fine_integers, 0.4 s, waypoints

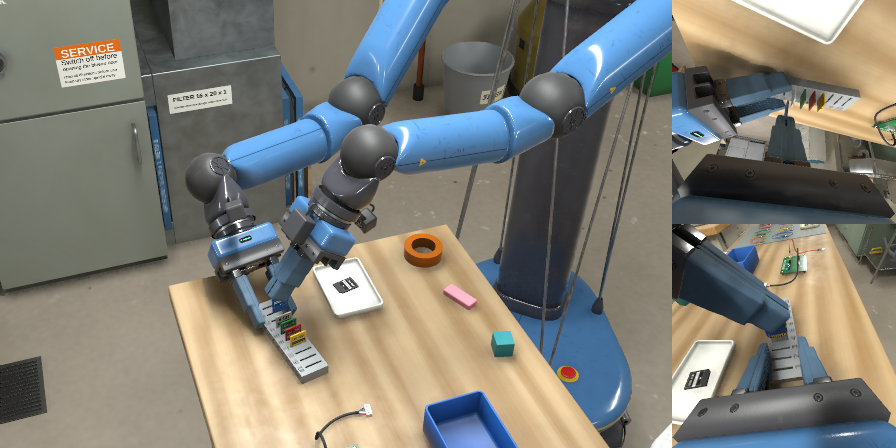R 725 -232 870, 49 72 -50, 83 -56 0, 39. L 731 -217 925, 52 -34 -79, 56 83 0, 1. Camera 1456 204 1707, -71 -33 -62, -43 90 1
72452,-23216,87035,-20990,-11173,-12137,3872,73100,-21746,92499,7251,23829,-2494,67

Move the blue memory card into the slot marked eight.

72481,-23233,86716,-21133,-11232,-12006,2571,76078,-17203,93030,7253,23867,-2504,0
